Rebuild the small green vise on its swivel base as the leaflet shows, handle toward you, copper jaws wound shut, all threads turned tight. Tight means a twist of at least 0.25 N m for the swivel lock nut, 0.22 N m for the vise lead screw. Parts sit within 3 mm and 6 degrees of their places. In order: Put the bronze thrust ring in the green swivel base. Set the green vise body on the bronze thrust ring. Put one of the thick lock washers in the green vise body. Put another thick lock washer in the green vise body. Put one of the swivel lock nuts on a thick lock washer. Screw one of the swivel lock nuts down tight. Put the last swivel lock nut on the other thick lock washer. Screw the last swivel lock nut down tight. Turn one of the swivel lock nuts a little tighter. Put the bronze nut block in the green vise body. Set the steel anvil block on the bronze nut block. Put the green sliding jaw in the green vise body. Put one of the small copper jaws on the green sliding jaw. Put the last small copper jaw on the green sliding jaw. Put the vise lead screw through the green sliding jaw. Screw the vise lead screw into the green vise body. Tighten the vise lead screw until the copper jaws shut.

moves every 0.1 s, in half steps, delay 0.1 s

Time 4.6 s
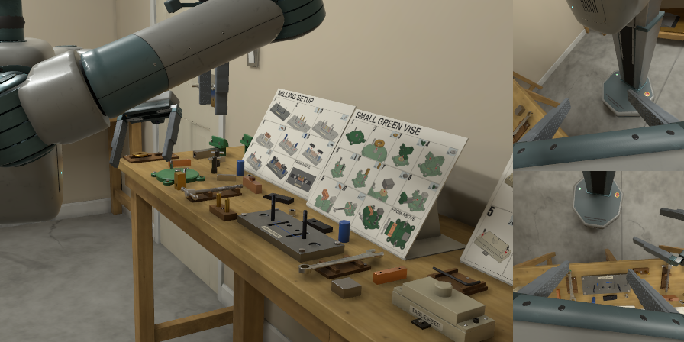C515 R480552567500600500469500595128e512497490 L436588595492575434410523537128e369541684

Re501504502 L510518603556564463500e526484503
L515508600552558470500e524484503
L517500593549552475500e523482501
L517494587546544478500
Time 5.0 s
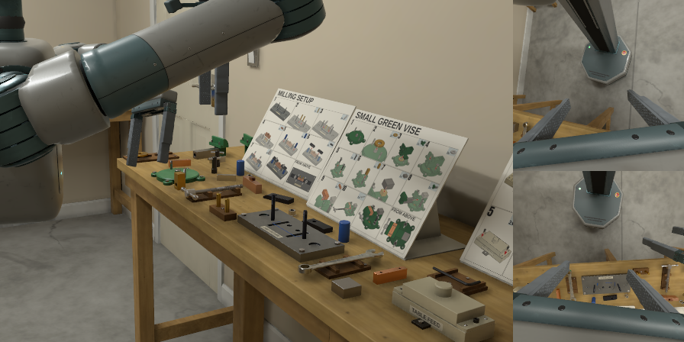C515 R480552567500600500469500595128e512497490 L437593611493592463436524573128e373539684

L517488578541538484500
L516484568536534487500
L515484558531528491500
L512484547525522493500
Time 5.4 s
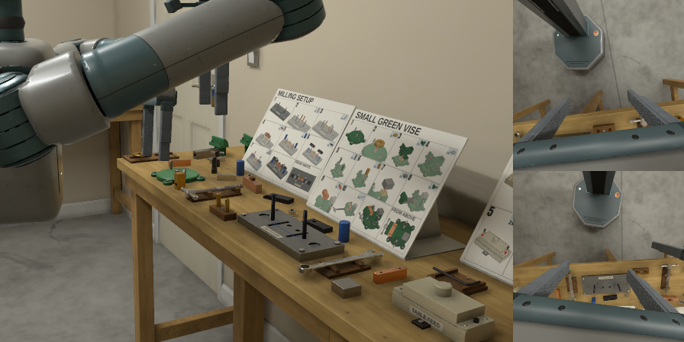C515 R480552567500600500469500595128e512497490 L440592625497599486457511590128e375537684

L508486535519516494500
L506488525515512495500
hold
hold
